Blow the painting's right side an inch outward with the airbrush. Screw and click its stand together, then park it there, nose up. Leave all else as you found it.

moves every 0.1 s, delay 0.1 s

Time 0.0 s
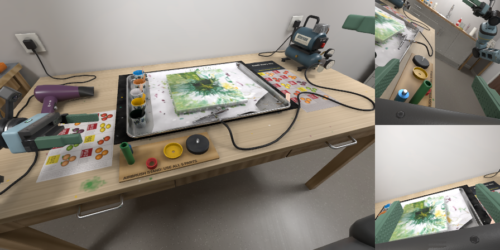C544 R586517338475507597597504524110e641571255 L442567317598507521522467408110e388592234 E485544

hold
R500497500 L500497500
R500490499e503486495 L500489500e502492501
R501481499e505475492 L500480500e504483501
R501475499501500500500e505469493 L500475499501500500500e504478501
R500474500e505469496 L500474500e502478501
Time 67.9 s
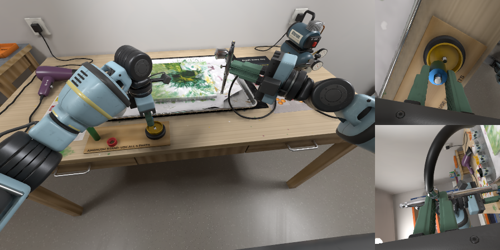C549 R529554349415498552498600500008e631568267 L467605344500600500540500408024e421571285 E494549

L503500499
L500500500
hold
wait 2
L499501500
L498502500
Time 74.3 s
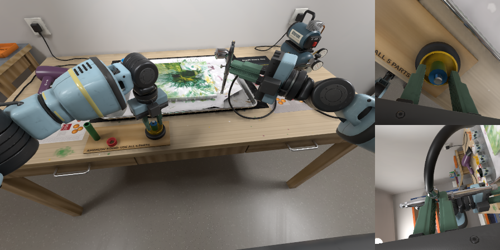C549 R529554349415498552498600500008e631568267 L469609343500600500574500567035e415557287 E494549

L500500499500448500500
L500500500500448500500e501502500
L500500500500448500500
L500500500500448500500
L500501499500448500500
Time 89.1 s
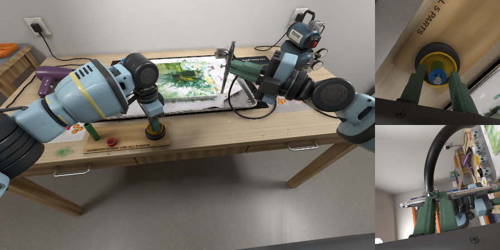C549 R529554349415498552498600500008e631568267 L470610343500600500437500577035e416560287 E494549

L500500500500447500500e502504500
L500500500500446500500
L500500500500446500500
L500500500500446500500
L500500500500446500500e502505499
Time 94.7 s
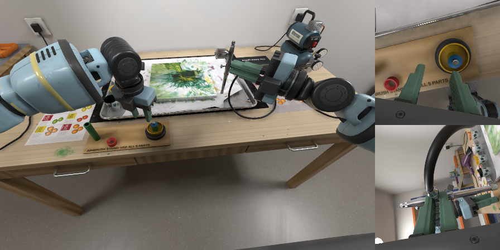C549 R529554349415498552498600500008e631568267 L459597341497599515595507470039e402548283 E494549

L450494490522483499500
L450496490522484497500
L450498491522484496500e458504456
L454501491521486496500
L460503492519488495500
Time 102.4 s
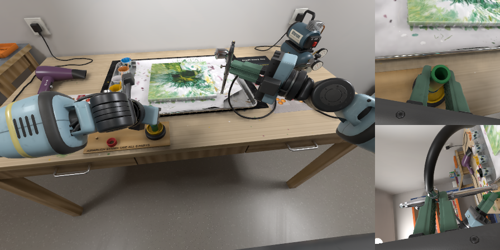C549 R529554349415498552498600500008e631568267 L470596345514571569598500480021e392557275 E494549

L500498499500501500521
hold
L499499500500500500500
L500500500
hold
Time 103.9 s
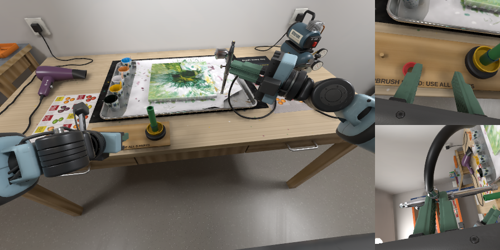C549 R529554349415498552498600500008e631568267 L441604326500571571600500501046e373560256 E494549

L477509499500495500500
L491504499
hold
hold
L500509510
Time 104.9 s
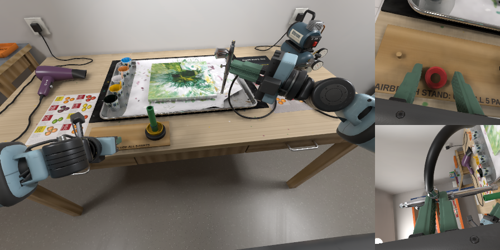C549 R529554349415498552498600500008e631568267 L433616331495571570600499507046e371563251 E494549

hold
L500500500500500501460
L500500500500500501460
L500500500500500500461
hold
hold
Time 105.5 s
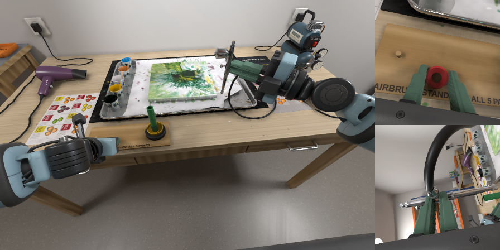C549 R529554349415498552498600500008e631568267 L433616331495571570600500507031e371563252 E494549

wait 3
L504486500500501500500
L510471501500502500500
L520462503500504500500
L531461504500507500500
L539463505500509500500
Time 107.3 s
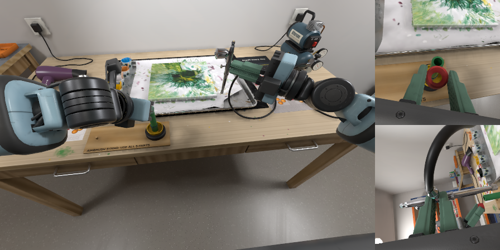C549 R529554349415498552498600500008e631568267 L468582336514571569598500480031e388550274 E494549

hold
hold
L499501500
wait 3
L501501505497500500500
L502501510493500501500
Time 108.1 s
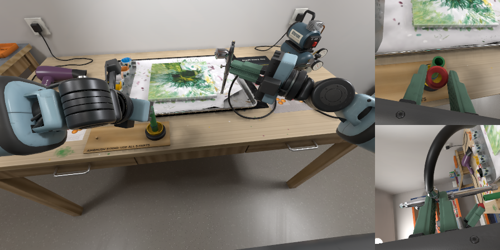C549 R529554349415498552498600500008e631568267 L468583336514571569598500480031e387550274 E494549

L504501515490500502500
L504502517489500503500
L503502515491500503500
L502501511493500502500
L501501505
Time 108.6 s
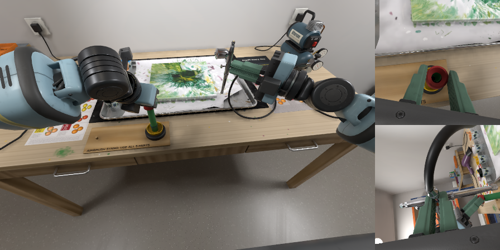C549 R529554349415498552498600500008e631568267 L470584344511583555598500480031e394547279 E494549

L500503501499500500500
L500504500
L500503499
L500501497
L499501496
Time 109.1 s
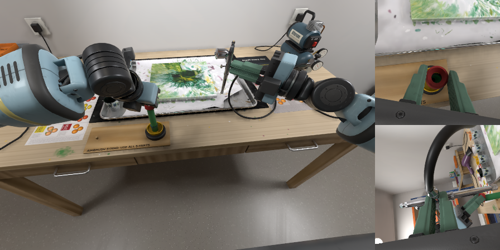C549 R529554349415498552498600500008e631568267 L470585344511584554598500480031e396547280 E494549

L499501497501500499500
L499502497504500499500
L499502498508500498500
L499503499511500498500
L500503500511500498500
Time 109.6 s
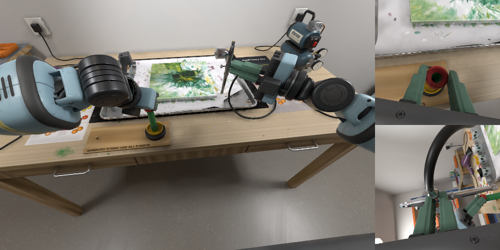C549 R529554349415498552498600500008e631568267 L469586343513578561598500480031e393549278 E494549

L500503501509500498500
L500502501505500499500
hold
L500503501500500500500
hold
hold
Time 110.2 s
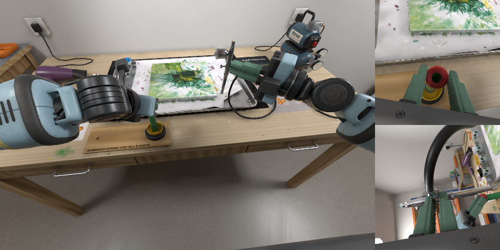C549 R529554349415498552498600500008e631568267 L470586344515570570598500479031e391552276 E494549

L500507501
L500510502
L500513503
L500516504
L500518504
L500519504
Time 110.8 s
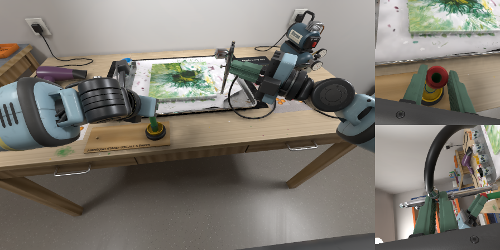C549 R529554349415498552498600500008e631568268 L470586345515569571598500479031e391553276 E494549

hold
L500517503
L500513502
L499508500
L499502499
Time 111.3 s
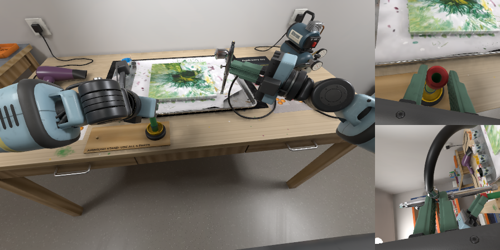C549 R529554349415498552498600500008e631568268 L470586344515569571598500479031e391553276 E494549

L499497499
L500496499
hold
hold
hold
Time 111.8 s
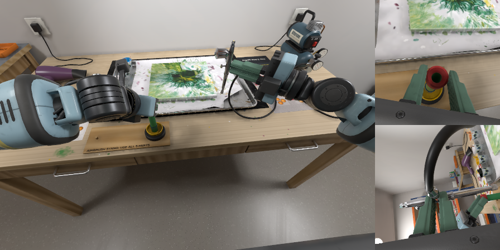C549 R529554349415498552498600500008e631568267 L470586343514571569598500479031e391552276 E494549

hold
hold
L500498499500500500515
hold
L499500499500500500500
hold
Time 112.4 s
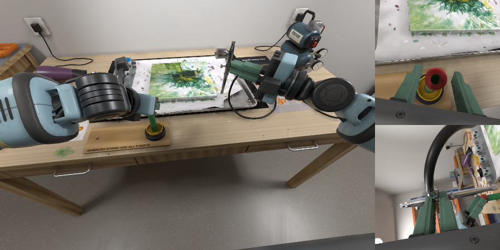C549 R529554349415498552498600500008e631568267 L470585343515571569598500479046e391552276 E494549

L499498499501501500500
L498488495502502499500
R494500499 L494481490504506497500
R480500497500498500500 L489483485507511495500
R468500496500496500500 L485488483510514494500
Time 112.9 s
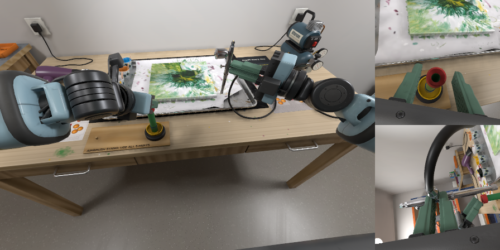C549 R528554349415498552498600500008e631567268 L468581341519568571597499475046e387551273 E494549

R465500497500496500500e488488522 L486490484511514494500
R467500497500497500500e488484522 L489491485510513495500
R467500496500496500500e483497520 L489490485510512495500
R459500495500495500500e472518521 L487489483512513494500
R452501495500495500500e463527523 L485489482513513494500
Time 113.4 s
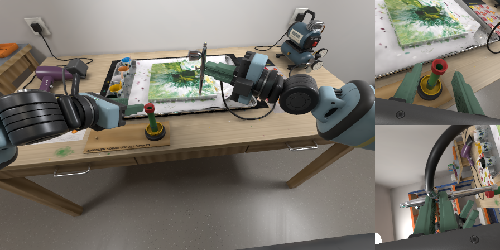C549 R511554347411498546498600500008e623563279 L462575333543551575588497452046e370552255 E494549

R449500495500495500500 L487491485511511495500
R450500495500495500500 L492493489508508496500
R454503495501497500500 L497497494
R459506495501498500500 L499499499501501499500
R465507496
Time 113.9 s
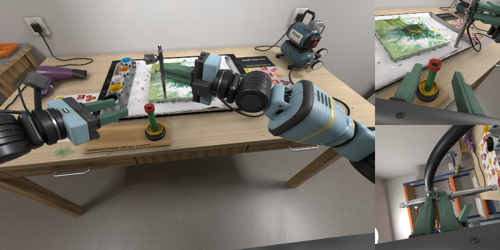C549 R484555344408499538498600500008e602575290 L456570326558534574578500438046e362552239 E494549

R472507497
R485505498
hold
R501499500
hold
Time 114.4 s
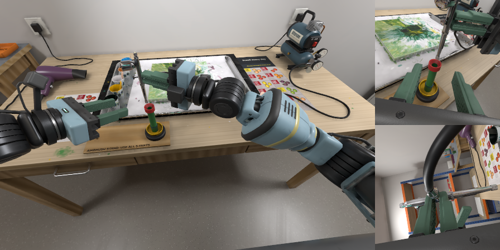C549 R472558342407499537498600500008e590582292 L456570326559534573578500438046e362552239 E494549

hold
hold
hold
R501508502
R502516504
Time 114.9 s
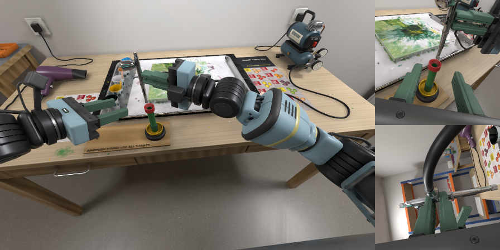C549 R472558342407499537498600500008e590582292 L456570326559534573578500438046e362552239 E494549

R502519504
R501518502
R500522500
R500526500
R500528500
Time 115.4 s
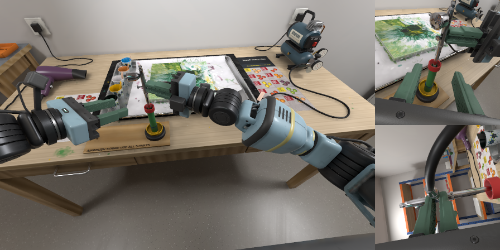C549 R473568344407498537498600500008e592583291 L456570326559534573578500438046e362552239 E494549

R500527500
R500523500
R500516500
R500508500499500500500
hold
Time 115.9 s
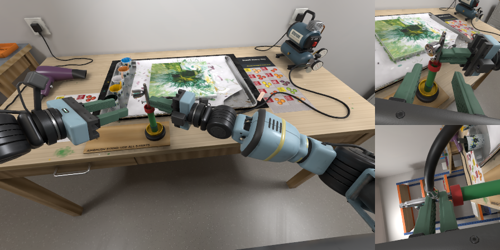C549 R473581344407498537498600500008e593585289 L456570326559534573578500438046e362552239 E494549

hold
R500500500500500500510
R500498500500500500509
R502498499
R505499498 L499500499
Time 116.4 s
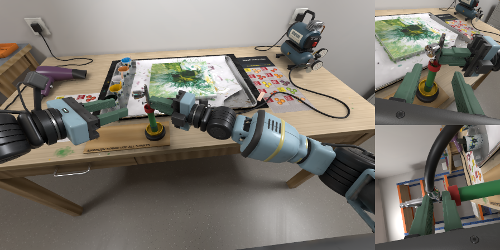C549 R473581344407498537498600500017e593585289 L456570326559534573578500438046e362552239 E494549

R513500495 L491497496
R521500492500500500506 L482494493
R529496491 L477492491
R534491493500500500519 L476493491
R540484497 L477493492
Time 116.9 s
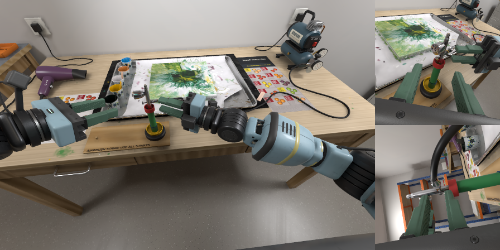C549 R482580341407498538498600500023e602583286 L450568323559534574578500438046e360548231 E494549

R542481500499499500509 L480493493
R538481501 L488496495
R530484501e524457496 L495499498
R516492501500500500500e512476497
R505497500
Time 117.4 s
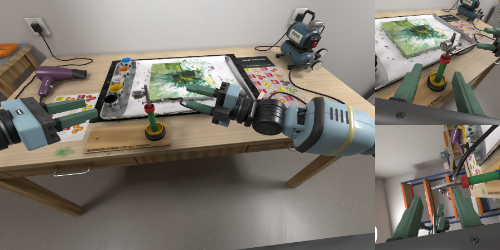C549 R502571340407498537498600499045e620561283 L441565320559534573578500438046e357545222 E494549

hold
hold
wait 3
R499501501
hold
hold
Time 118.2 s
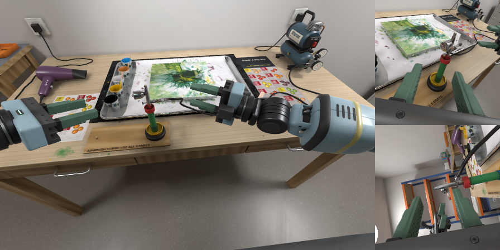C549 R503571341407498537498600500045e620560283 L441566320559534574578500438046e357545222 E494549

hold
hold
hold
hold
hold
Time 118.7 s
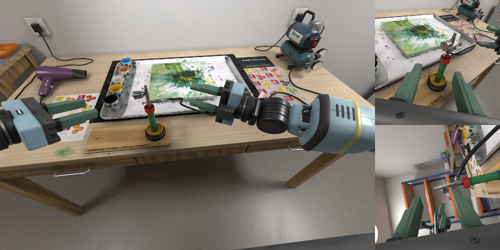C549 R503571341407498537498600500045e620560283 L441566320559534573578500438046e357545222 E494549

hold
hold
hold
hold
hold
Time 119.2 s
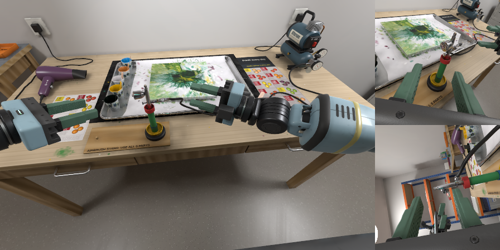C549 R503571341407498537498600500045e620560283 L441566320559534573578500438046e357545222 E494549

done
